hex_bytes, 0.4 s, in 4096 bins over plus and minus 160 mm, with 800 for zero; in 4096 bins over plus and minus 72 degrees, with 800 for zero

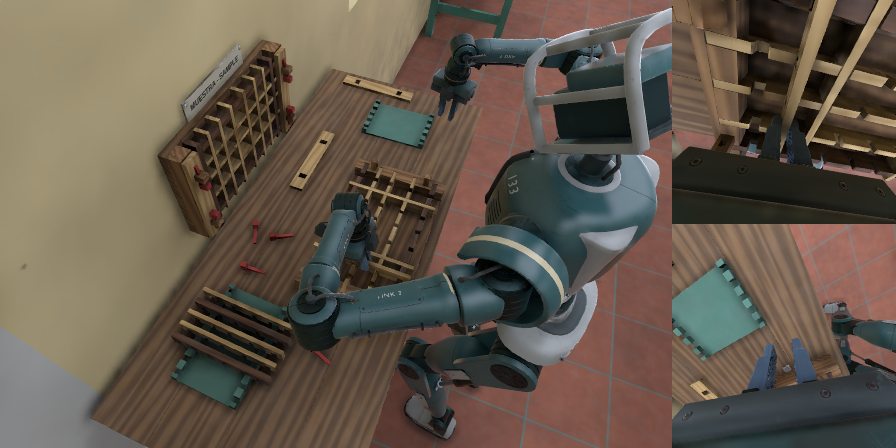R 333 867 1027, 0 100 0, 79 0 -62, 22. L 87 964 576, 24 97 -10, 38 0 92, 9. Base. Camera 1039, 1 81 59, 100 -1 0

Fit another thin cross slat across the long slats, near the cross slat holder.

800800800800800800CC282580287E800800800FF6800800800
